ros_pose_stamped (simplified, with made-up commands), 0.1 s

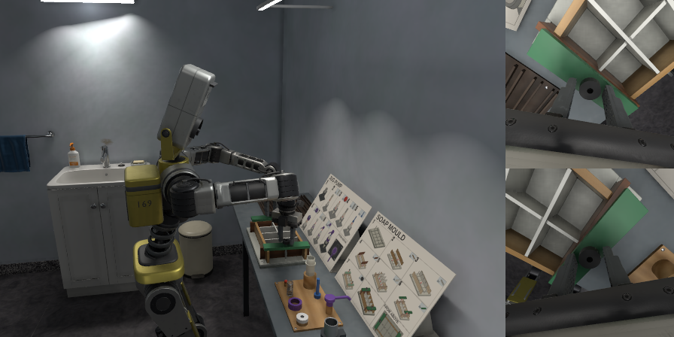R 463 -5 902, 0 0 -100, 66 -75 0, 39. L 500 271 901, 0 0 -100, -94 -34 0, 39. Base. Camera -83 -1272 1620, 29 91 -29, 95 -30 0
right_pose: {position: {x: 0.4626, y: -0.0046, z: 0.9017}, orientation: {x: 0.936, y: 0.352, z: 0.002, w: 0.000}}
right_gripper: {position: 0.0387}
left_pose: {position: {x: 0.5000, y: 0.2711, z: 0.9015}, orientation: {x: 0.818, y: -0.575, z: 0.000, w: 0.001}}
left_gripper: {position: 0.0393}
base: {forward: 0.0000, left: 0.0000, turn_left: 0.000}

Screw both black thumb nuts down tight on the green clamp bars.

right_pose: {position: {x: 0.4626, y: -0.0046, z: 0.9017}, orientation: {x: 0.825, y: 0.565, z: 0.002, w: 0.000}}
left_pose: {position: {x: 0.5000, y: 0.2711, z: 0.9005}, orientation: {x: 0.927, y: -0.376, z: 0.000, w: 0.001}}
